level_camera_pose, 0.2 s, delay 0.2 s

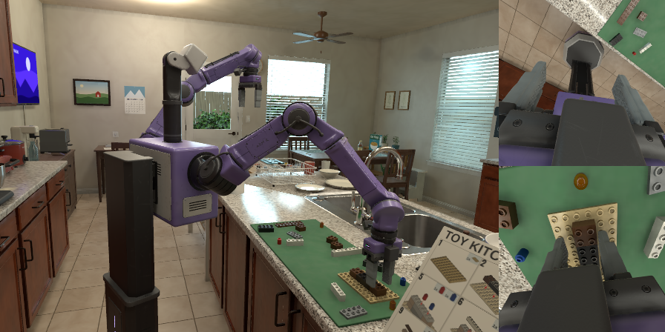R 378 472 875, 0 100 0, -94 0 -33, 44. L 0 -3 1517, 0 100 0, 66 0 -75, 94. Base. Camera 523, 1 18 98, 100 -3 0
R594618469500600500406500467044 L500499629500600500566500425094 B500500500

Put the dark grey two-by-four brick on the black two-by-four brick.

R603614497500600500423500437044
